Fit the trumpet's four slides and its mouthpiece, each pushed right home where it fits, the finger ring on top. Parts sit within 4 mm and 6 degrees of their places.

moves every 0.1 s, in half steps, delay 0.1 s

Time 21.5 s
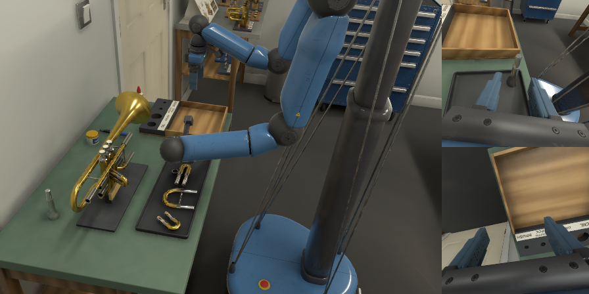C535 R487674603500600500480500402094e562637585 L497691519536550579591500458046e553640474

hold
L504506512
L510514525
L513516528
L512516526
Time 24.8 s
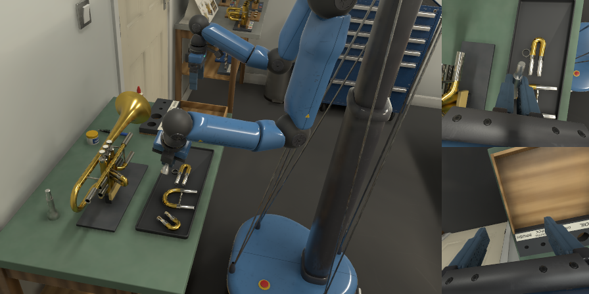C535 R487674603500600500480500402094e562637585 L471678477483588544595526484012e557640472

L447476400471482521500
L449476401471482521500
L449474401469482521500
L448474398469482521500
L450474399471482521500
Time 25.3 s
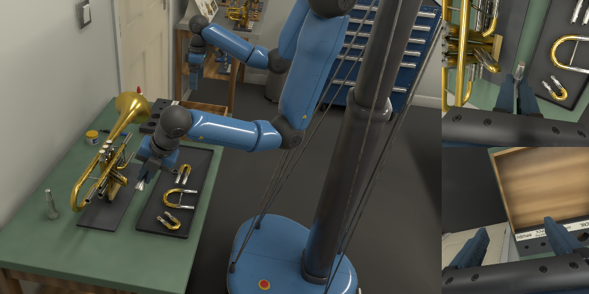C535 R487674603500600500480500402094e562637585 L457672450461591515591541492012e552640469

L450474399471482521500
L449474401469482521500
L446474402467482520500
L446476408470482519500
L446482419472486518500
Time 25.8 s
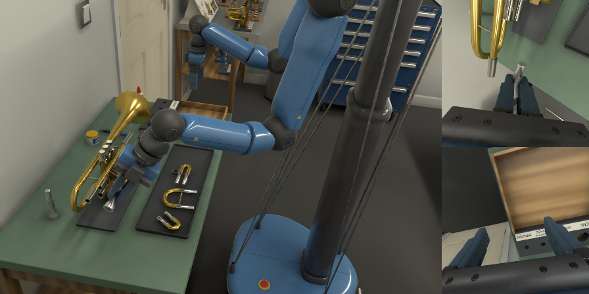C535 R487674603500600500480500402094e562637585 L444665422445582482583555493012e546638466

L452490434475490516500
L455498448480492514500
L459508466486494510500
L462520486491496507500
L472522501
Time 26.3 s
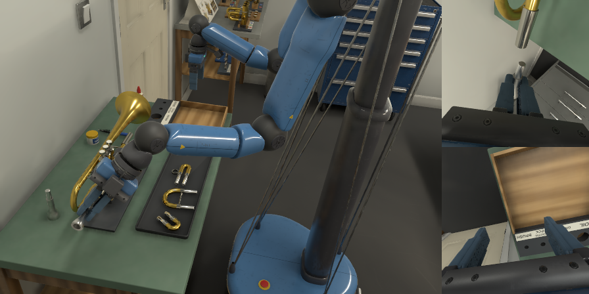C535 R487674603500600500480500402094e562637585 L431663405438568461577563489012e539636462

L488510504497500501500
hold
hold
hold
L501500504
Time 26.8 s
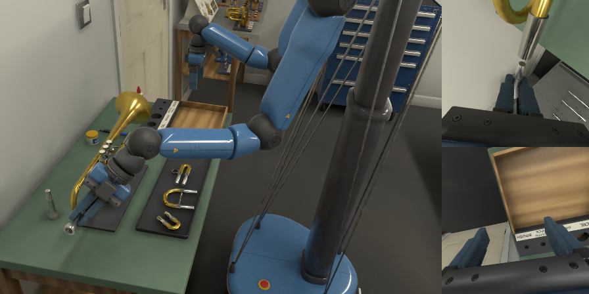C535 R487674603500600500480500402094e562637585 L428666405437566459576564488012e537636462

L499502508500502500500
L500500511
L503498514
L505498517
L503498514
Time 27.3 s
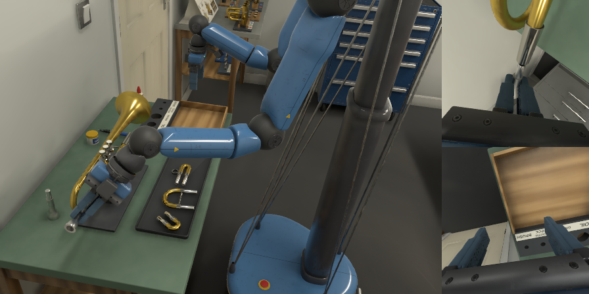C535 R487674603500600500480500402094e562637585 L428667408437567460576564488012e538636463

L502498511
hold
hold
hold
L503498510502500501500
